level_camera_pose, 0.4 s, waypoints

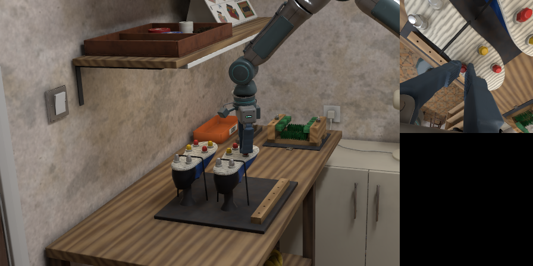R 111 568 1700, 0 100 6, -13 -6 99, 12. Camera 1557, -1 29 96, 100 5 0
R528642675500600506487494599012

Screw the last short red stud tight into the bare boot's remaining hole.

R527642675500600506487494599023
